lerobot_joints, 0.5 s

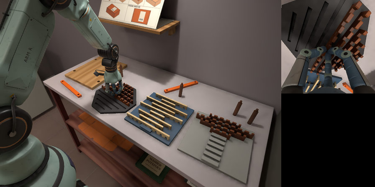R joints -10 32 108 -2 32 17, 462 86 888, 1 1 -100, 100 -10 1, 2, tips 0 -13 146, 5 4 146, -7 4 145. Torso joints 292. Camera -14 -469 1455, 61 48 -63, 60 -80 -3
{"j1.pos": -10.0, "j2.pos": 32.2, "j3.pos": 107.9, "j4.pos": -1.6, "j5.pos": 32.5, "j6.pos": 16.7, "grip.pos": 2, "thumb_x.pos": 0.0, "thumb_y.pos": -13.2, "thumb_z.pos": 146.0, "index_x.pos": 4.9, "index_y.pos": 4.1, "index_z.pos": 145.7, "middle_x.pos": -6.8, "middle_y.pos": 4.3, "middle_z.pos": 145.0, "t1.pos": 292.5}

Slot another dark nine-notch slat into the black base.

{"j1.pos": -10.0, "j2.pos": 32.0, "j3.pos": 108.0, "j4.pos": -1.5, "j5.pos": 32.5, "j6.pos": 16.7, "grip.pos": 7, "thumb_x.pos": 0.0, "thumb_y.pos": -17.9, "thumb_z.pos": 146.5, "index_x.pos": 9.3, "index_y.pos": 6.8, "index_z.pos": 146.2, "middle_x.pos": -11.3, "middle_y.pos": 6.9, "middle_z.pos": 145.4, "t1.pos": 292.4}
